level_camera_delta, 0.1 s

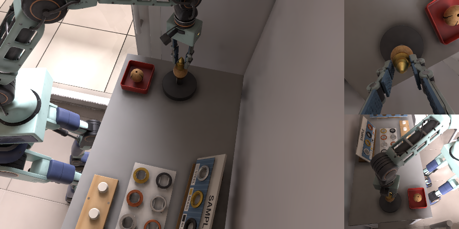R 48 781 623, -1 100 -1, -88 0 48, 34. Camera 952, 2 89 46, 100 -2 0

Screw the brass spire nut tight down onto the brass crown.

R500500500501450500500
